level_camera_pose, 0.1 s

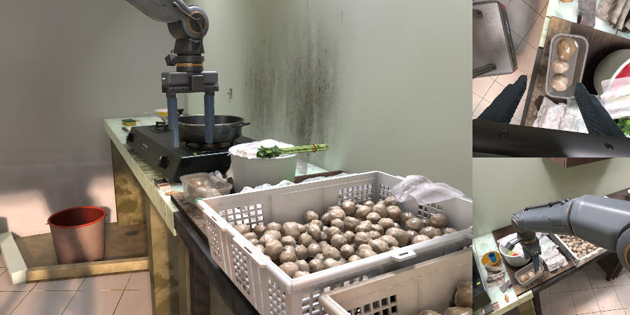R -108 182 919, 1 100 0, 86 -1 51, 80. Camera 357, 0 24 97, 100 0 0
R473546480501600500586499551080

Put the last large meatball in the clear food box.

R468543476500600500586500551080
